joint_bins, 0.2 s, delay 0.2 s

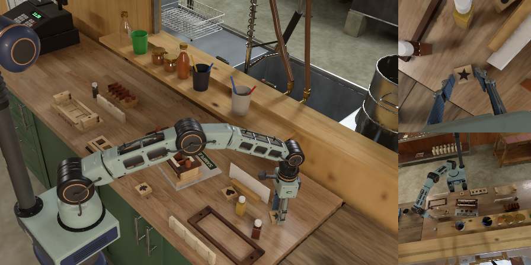R joints 29 66 -10 45 10 69 2, 600 -367 945, -1 0 -100, 62 78 -1, 60. Torso joints 432. Base. Camera -360 -879 2103, 57 55 -61, 72 -69 4

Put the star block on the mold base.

128 128 128 127 128 128 128 112 128 128 128 128
